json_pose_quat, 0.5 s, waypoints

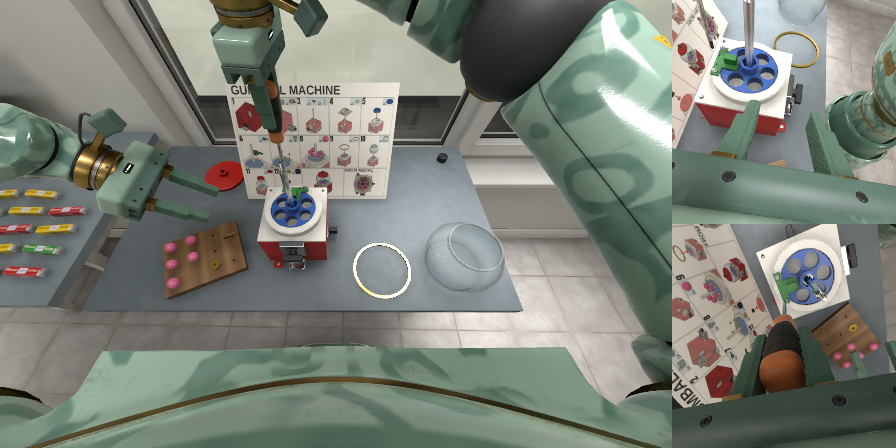R 500 103 330, 0 1 -100, -99 14 1, 29. L 389 226 236, -2 -80 -60, -100 2 0, 46. Base. Head 0 60. Camera 158 0 557, 50 0 -86, -1 -100 0
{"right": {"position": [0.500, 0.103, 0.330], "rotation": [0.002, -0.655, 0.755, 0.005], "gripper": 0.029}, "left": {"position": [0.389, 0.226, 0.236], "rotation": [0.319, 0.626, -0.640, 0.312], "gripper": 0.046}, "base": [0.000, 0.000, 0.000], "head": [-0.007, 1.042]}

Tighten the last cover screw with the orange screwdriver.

{"right": {"position": [0.502, 0.094, 0.330], "rotation": [0.000, -0.895, 0.446, 0.004], "gripper": 0.019}, "left": {"position": [0.389, 0.226, 0.235], "rotation": [0.319, 0.622, -0.644, 0.312]}}
